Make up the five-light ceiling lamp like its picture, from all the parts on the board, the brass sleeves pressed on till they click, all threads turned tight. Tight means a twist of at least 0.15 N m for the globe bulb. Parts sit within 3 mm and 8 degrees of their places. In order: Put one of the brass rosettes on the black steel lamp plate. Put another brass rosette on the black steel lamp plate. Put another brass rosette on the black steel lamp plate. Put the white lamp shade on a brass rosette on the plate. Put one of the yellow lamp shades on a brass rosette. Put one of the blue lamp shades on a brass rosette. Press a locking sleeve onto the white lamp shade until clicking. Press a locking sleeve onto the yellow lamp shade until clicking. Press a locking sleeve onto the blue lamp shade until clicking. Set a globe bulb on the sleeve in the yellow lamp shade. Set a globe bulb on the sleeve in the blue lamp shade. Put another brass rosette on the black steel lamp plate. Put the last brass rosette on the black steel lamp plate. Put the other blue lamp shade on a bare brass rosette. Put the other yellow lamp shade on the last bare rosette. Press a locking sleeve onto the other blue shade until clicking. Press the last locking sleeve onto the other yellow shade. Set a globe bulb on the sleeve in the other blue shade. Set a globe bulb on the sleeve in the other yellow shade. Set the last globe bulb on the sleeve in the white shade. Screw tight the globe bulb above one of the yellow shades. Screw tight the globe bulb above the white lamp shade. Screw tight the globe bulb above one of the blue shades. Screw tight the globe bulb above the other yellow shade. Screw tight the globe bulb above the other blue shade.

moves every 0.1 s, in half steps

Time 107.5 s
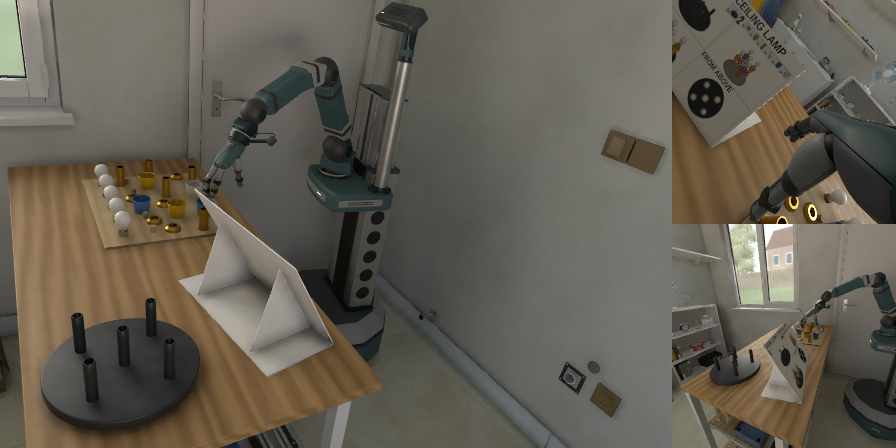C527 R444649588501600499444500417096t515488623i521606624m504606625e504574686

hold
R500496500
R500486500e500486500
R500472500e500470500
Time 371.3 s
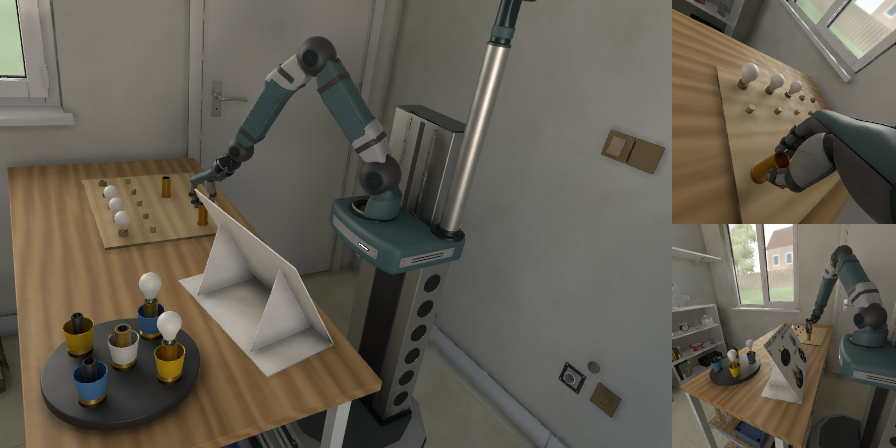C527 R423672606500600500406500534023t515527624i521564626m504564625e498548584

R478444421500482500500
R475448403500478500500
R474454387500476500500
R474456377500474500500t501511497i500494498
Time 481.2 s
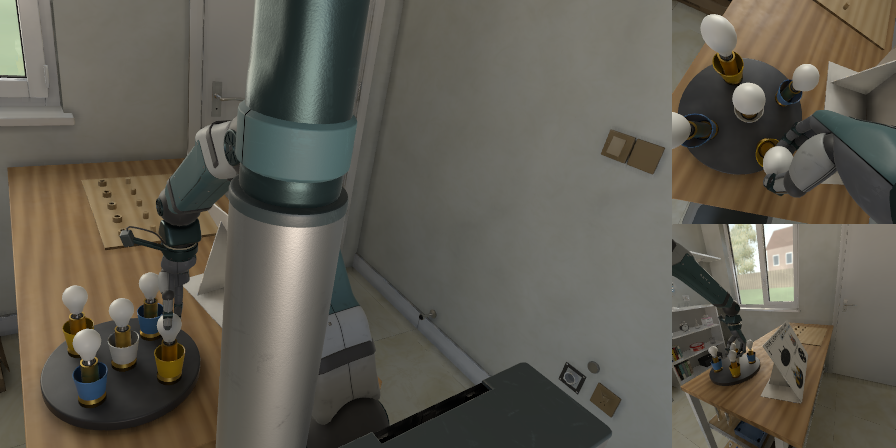C527 R445658445510580441487560579038t515519624i522572625m504572624e490547395

R512502497500612500500
R512502495500612500500
R510502493500614500500
R509502490500614500500
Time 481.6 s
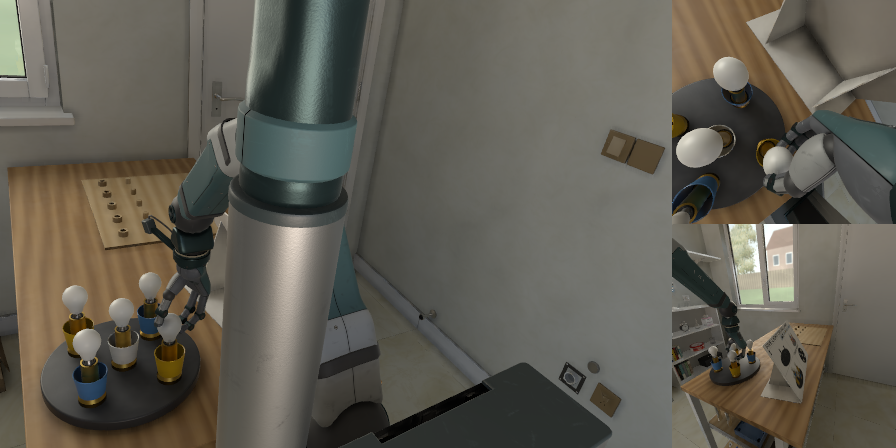C527 R446658445457580458556560557038t515519624i522572625m504572624e493543391

R507502488498612500500
R505502488498612500500
R503502488498614500500
R499502488500608500500
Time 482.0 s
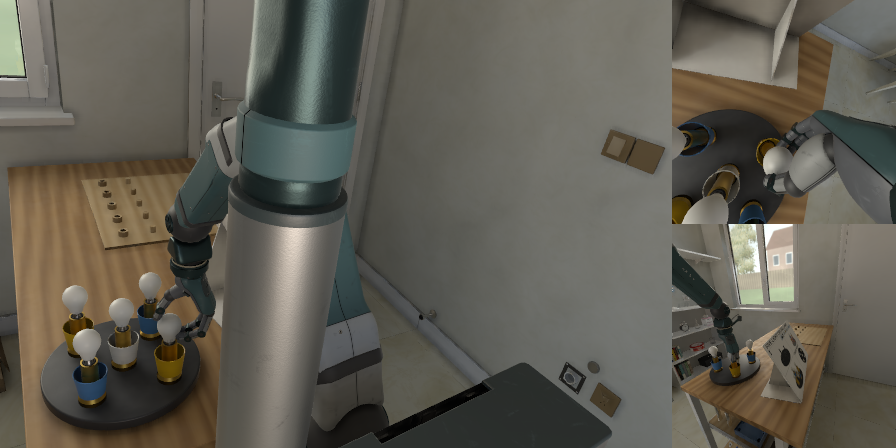C527 R446658445440580503580560496039t515519624i521572625m504572624e494540387

R497502488500600500500
R496502492498582500500
R496502496498556500500
R498502498500532500500
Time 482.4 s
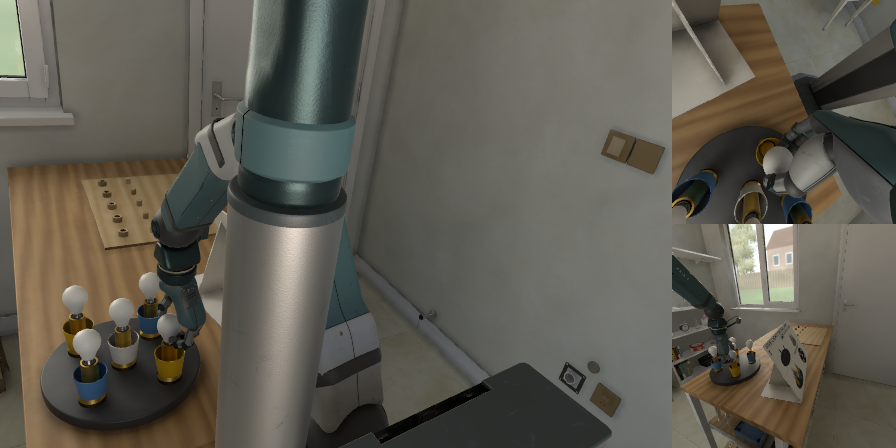C527 R446658444452580537564560452039t515519624i521572625m504572624e493540385

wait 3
Rt501507499i499496499m500499500
Rt501500500i500500501m500499500
Rt500498500i500502500m500502500
Rt500496500i500504500m500505500
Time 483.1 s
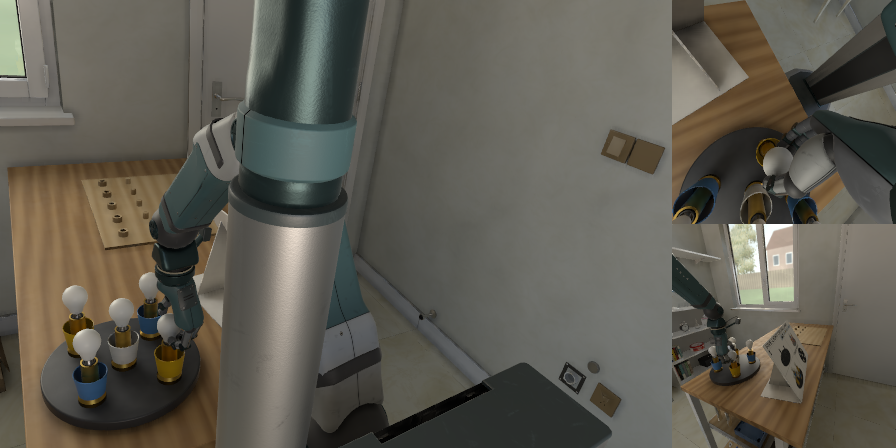C527 R446658444454580539561561448042t514516624i521574626m504573624e493540384

R498500502500500500500t500495500i500507499m500507500
Ri500506500
Rt501498500m500503501
Rt501500500m500502501
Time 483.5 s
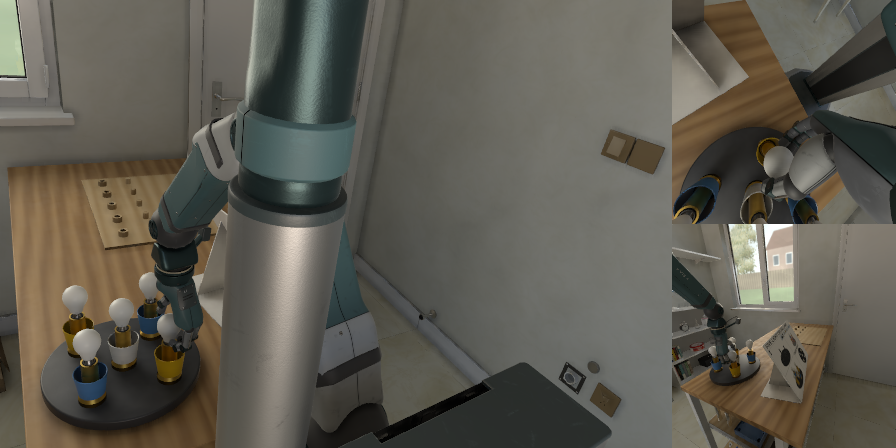C527 R446658444454580539561561448053t515512624i521580625m504580625e492540385

R502500500500492500500
R502498502500480500500t500501500
R502498504500458500500
R504498508500430500500
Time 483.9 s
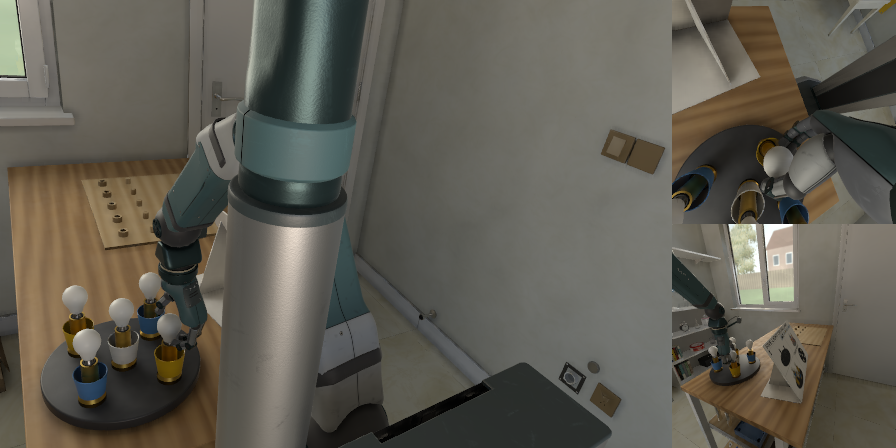C527 R446658444446580528571560464052t515513624i521580625m504580625e493540385

R503500510500408500500
R501500512500396500500
R497500512500390500500
R495500512500388500500
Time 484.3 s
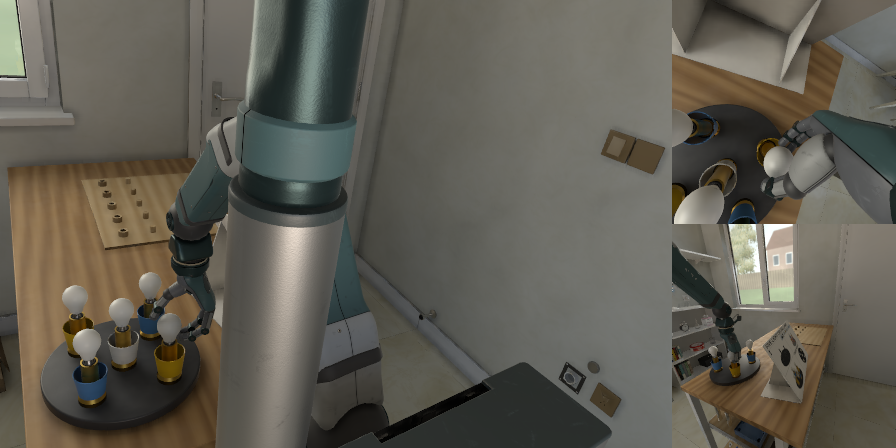C527 R446658445443580482576560524052t515513624i521580625m504580625e494541388

R493500510500386500500
R492500508500386500500
R490500507502386500500
R490500505502388500500
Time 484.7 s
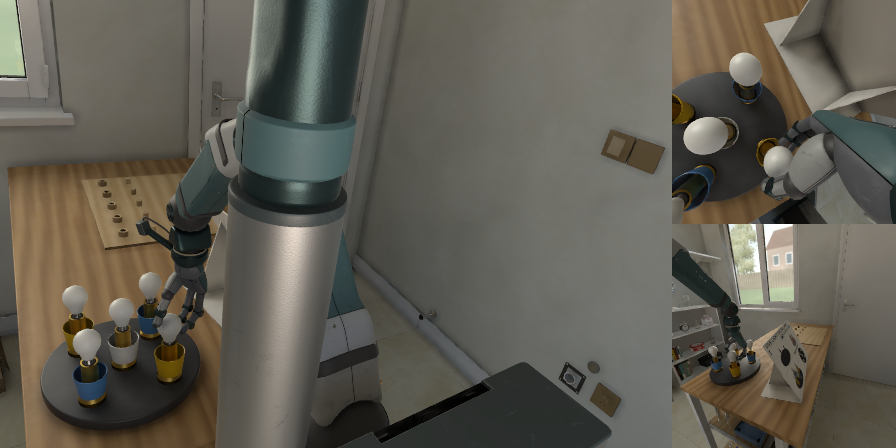C527 R445658445475580445533560573052t515513624i521580625m504580625e492544393

R488500503500388500500
R488500499500388500500
R488500497500386500500
R490500493500386500500
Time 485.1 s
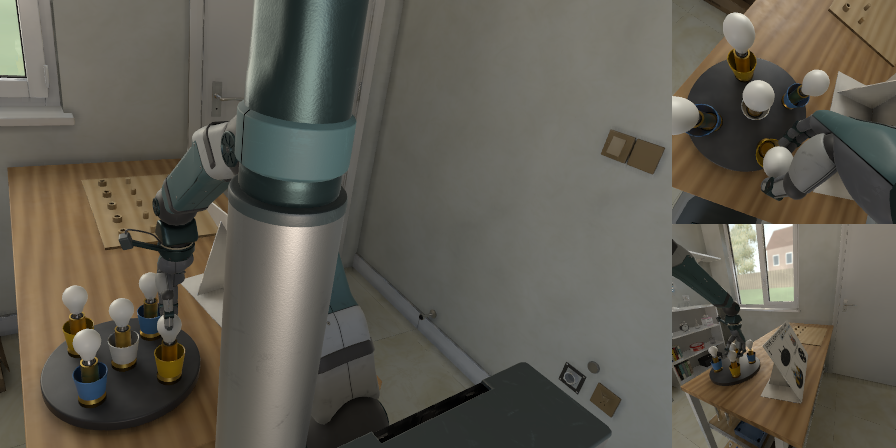C527 R445658445524580445468560573052t515513624i521580625m504580625e488548395

R490500491500388500500
R493500490500388500500
R495500490500388500500
R497498490500388500500
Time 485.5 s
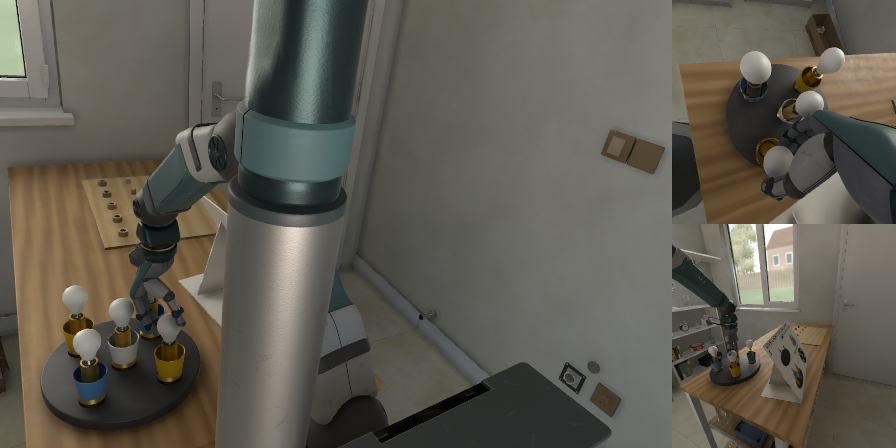C527 R445658444557580481424560526052t515513624i521580625m504580625e485549394

R499498488500388500500
R503500486500388500500
R505502488500386500500
R507500490500388500500
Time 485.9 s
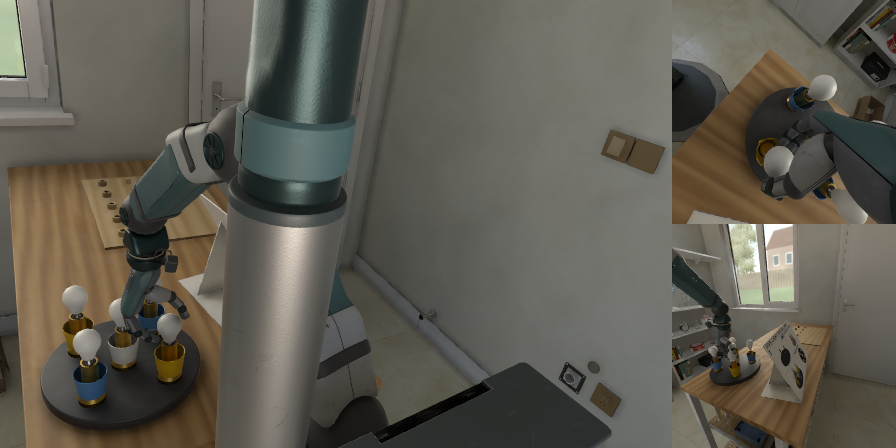C527 R445658444552580530430560461052t515513624i521580625m504580625e484547391

R509498490500388500500
R510500493500388500500
R512500497500386500500
R512500499500388498500
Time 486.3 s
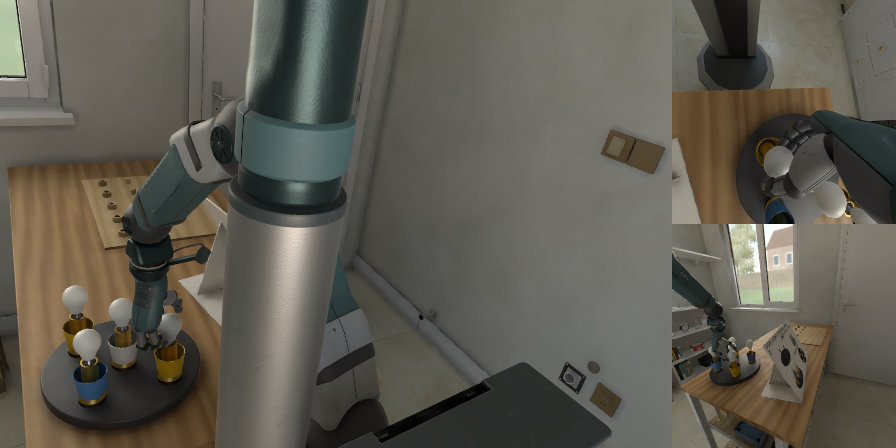C527 R446658443513580559482561422052t515513624i521580625m504580625e487543386

R512500501500392498500
R510500503500398500500
R508500502500418500500
R506500502500444500500
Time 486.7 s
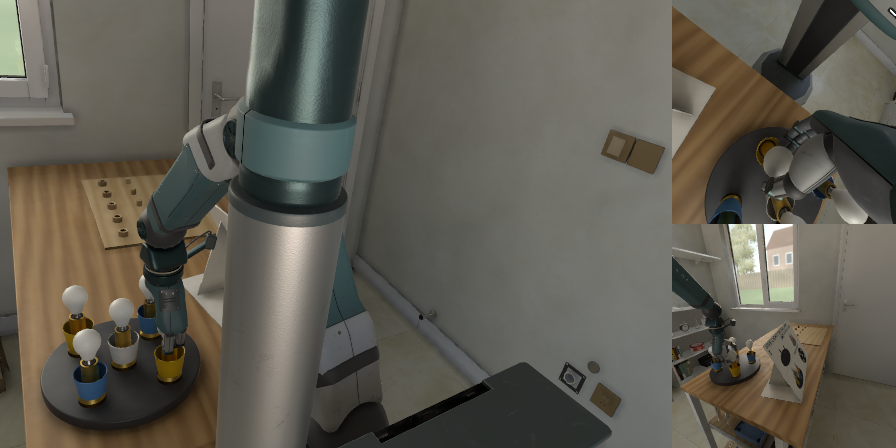C527 R446658444473579554535561429052t515513624i521580625m504580625e491541384

R504500502500470500500
hold
R500500500500498500500
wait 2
Rt500505500i500495500m500495500
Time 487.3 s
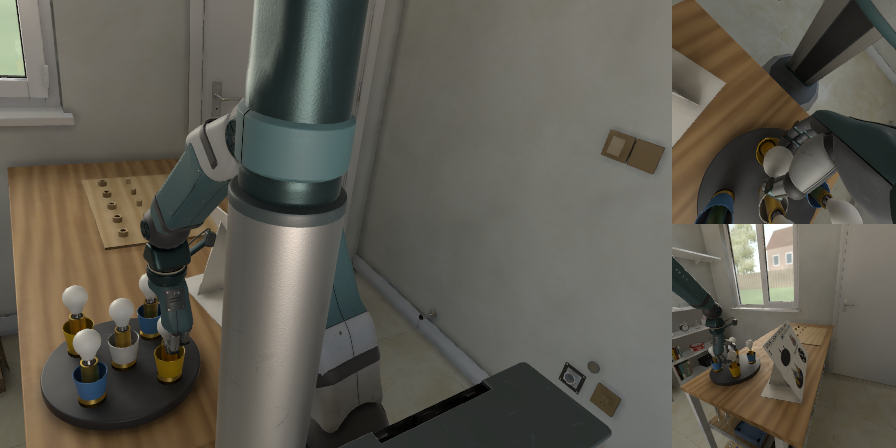C527 R446658444468579552541561432052t515513624i521580625m504580625e491540384

hold
Rt500505500i500495500m500495500
Rt500504500i500495500m500495500
Rt500499500i500495500m500495500
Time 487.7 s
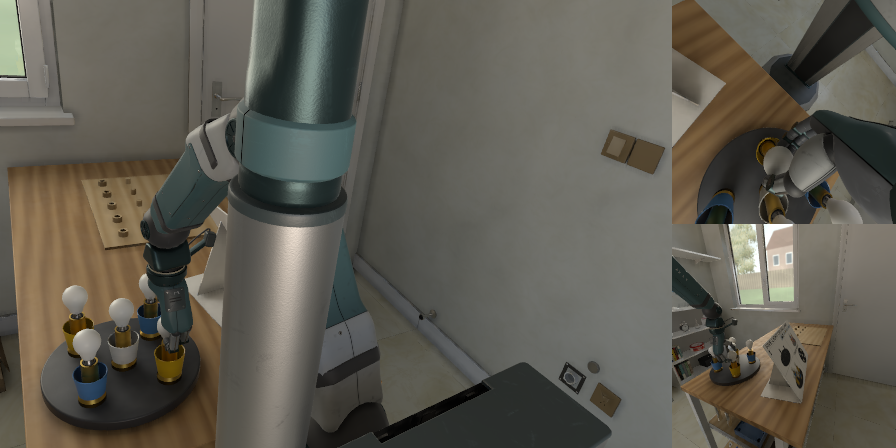C527 R446658444469579552541561432041t515518625i521574626m504574626e491540384

Ri499500500m500495500
Rt500505499i500498499m500499499
Rt501511499i500495499m500499499
Rt501514497i500491498m500496498
Rt501512498
R500500500500506500500t501512498i499490499m501494499
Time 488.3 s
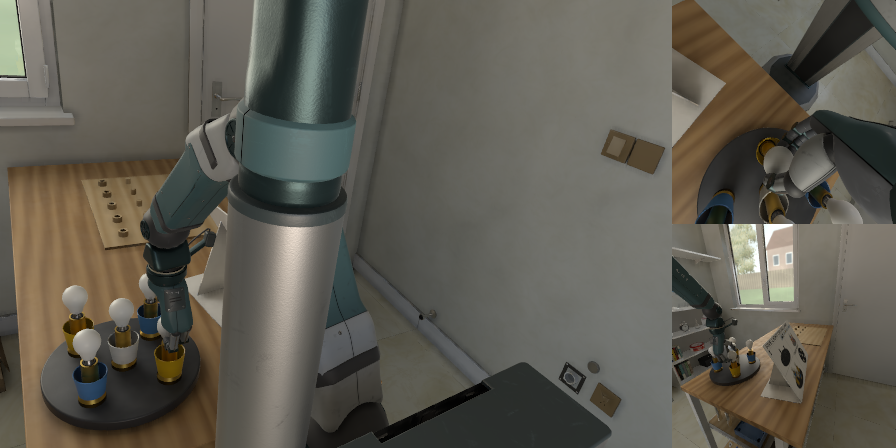C527 R446658444469580552541561432039t515519624i521573625m504573625e491540384

R498500498500520500500
R496500498500542500500
R492500498500570500500t501513498
R490502497500592500500
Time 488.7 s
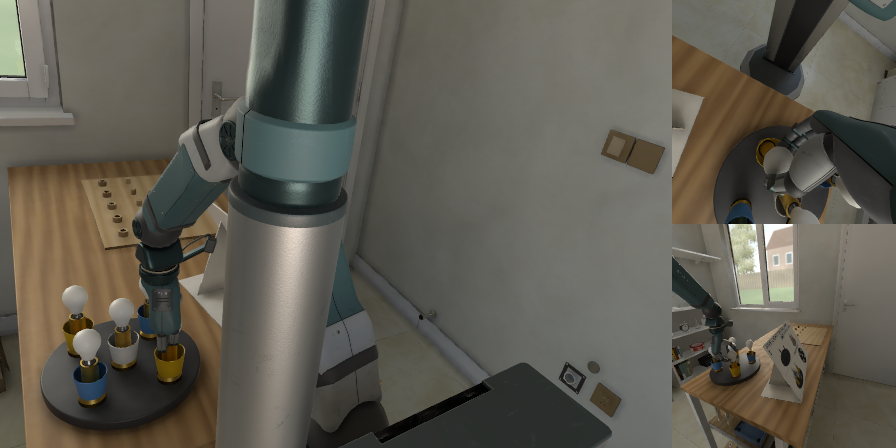C527 R446658443492580560511560421039t514519624i521572626m504572625e490541385

R488502499500604500500
R488502503500610500500
R488502505502612502500
R490502507502614502500
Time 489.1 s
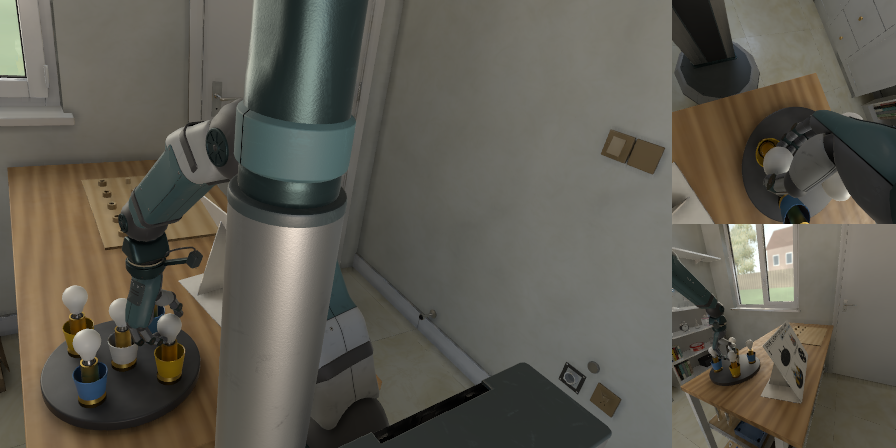C527 R445658443537580547450560438039t514519624i521572626m504572625e486544388

R491500512500614500500
R493502512500612500500
R495502514502612500500
R499500514502612502500t503514498i500492498
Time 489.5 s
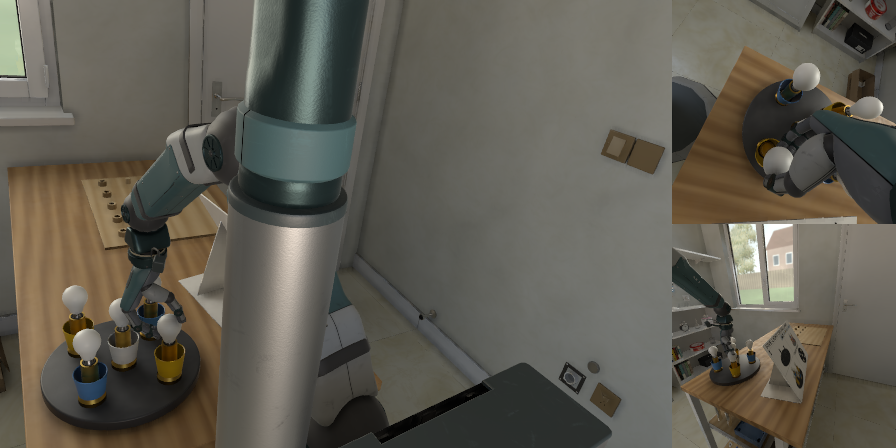C527 R444658444560580504420560495039t515519624i521572626m504572625e484548392

R501502514500612500500
R505502512500614500500
R507502512500614500500
R509500511500612500500
